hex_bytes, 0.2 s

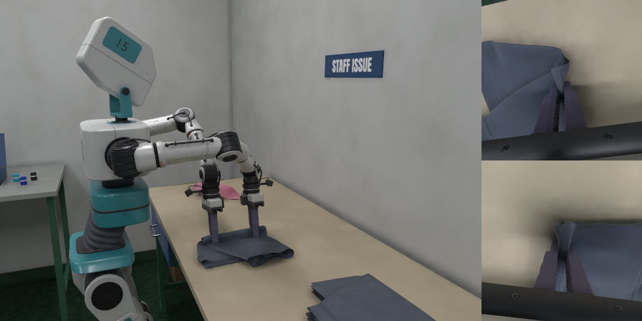R 46 619 1476, 6 99 -14, 34 -15 -93, 13. L -110 619 1419, 6 99 -15, -34 16 93, 9. Base. Camera 1441, 0 21 98, 100 2 0

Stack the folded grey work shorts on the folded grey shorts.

7FC8087E77FF8047F8EE78037F77E57F98087FDF19800800800
